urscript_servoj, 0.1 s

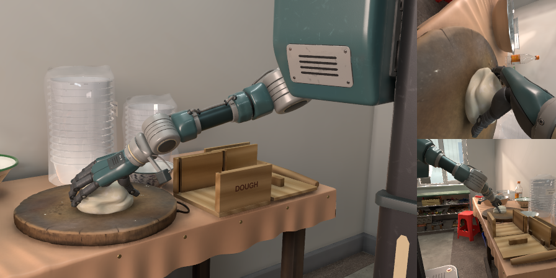R joints 56 20 -89 80 19 -38 8, 612 64 50, 52 -21 -83, 37 93 0, 96, tips 13 -28 114, 21 120 116, 4 120 118, -13 119 115, -29 115 95. Torso joints 697. Base. Camera -353 757 446, 66 -72 -21, -73 -68 2
servoj([0.9767, 0.3483, -1.5534, 1.3934, 0.3282, -0.6662, 0.1441])
rq_move(0)
set_thumb([0.013, -0.028, 0.114])
set_index([0.021, 0.120, 0.116])
set_middle([0.004, 0.120, 0.118])
set_ring([-0.013, 0.119, 0.115])
set_little([-0.029, 0.115, 0.095])
set_torso([0.697])
set_base([0.000, 0.000, 0.0000])

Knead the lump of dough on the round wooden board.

servoj([0.9742, 0.3479, -1.5543, 1.3862, 0.3291, -0.6616, 0.1442])
set_thumb([0.015, -0.027, 0.116])
set_index([0.021, 0.105, 0.124])
set_middle([0.004, 0.107, 0.125])
set_ring([-0.013, 0.106, 0.122])
set_little([-0.029, 0.104, 0.103])
set_base([0.000, 0.000, -0.0001])
